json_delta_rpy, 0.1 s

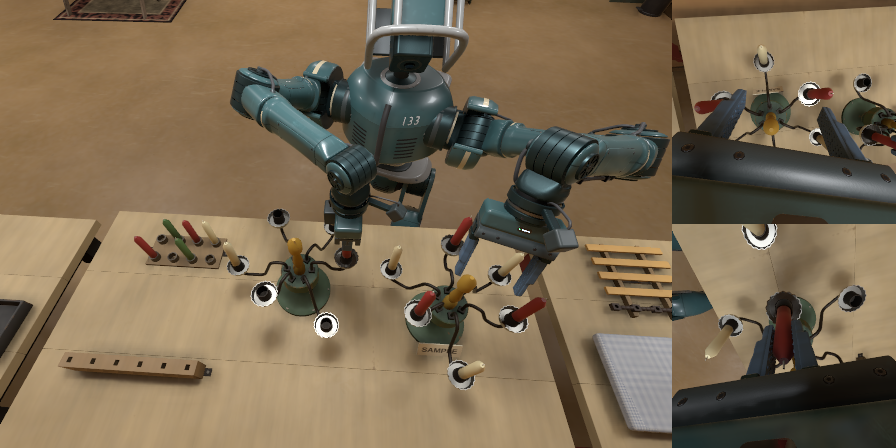R 460 28 292, -1 1 -100, 95 32 0, 19. L 488 284 382, 42 0 -91, 1 -100 1, 85. Base. Camera 781 126 846, -52 -20 -83, -38 93 1

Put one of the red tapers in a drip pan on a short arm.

{"right": {"position": {"x": 0.0, "y": -0.8, "z": -4.7}, "grip": 0.00}}
